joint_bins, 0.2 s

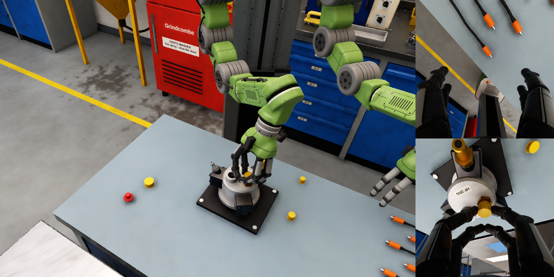R joints -20 5 53 63 98 149 94, 562 -110 1042, 20 -28 -94, 82 58 0, 19, tips 18 -17 146, 18 18 146, -18 6 143, -18 -7 143. L joints 16 11 52 47 126 140 -140, 561 334 987, 0 0 -100, 34 -94 0, 126, tips 18 74 147, 18 -74 147, -18 -74 147, -18 74 147. Torso joints 800. Base. Camera 1096 -208 1684, -73 0 -69, -1 100 1

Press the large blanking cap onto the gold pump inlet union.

128 128 127 129 129 127 129 10 128 128 128 128 128 128 128 128 128 128 128 128 128 128 128 128 128 128 128 255 128 128 128 128 128 128 128 128 128 128 128 128 128 128 128 128
